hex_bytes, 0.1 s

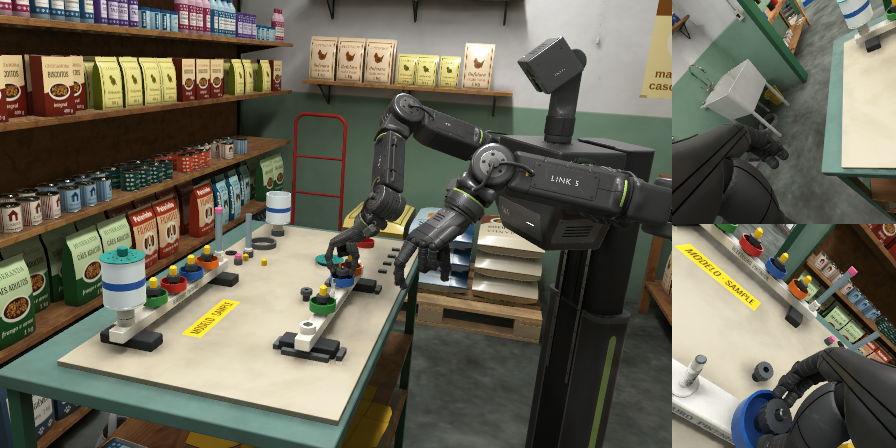R 39 494 1323, 1 100 1, -91 1 41, 33, tips 12 14 104, 20 59 105, 5 60 106, -8 34 48, -18 34 44. L 156 333 873, 0 100 0, 91 0 42, 69, tips 13 2 105, 20 -80 105, 5 -80 105, -8 -33 55, -18 -33 50. Base. Camera 598, 1 28 96, 100 -5 0

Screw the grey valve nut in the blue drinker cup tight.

8088028037F380A5818DC7FE80F80080080080080080080080080080080B7FC83380080080080080080024D800800800800800800800800800800800800800800800800800800
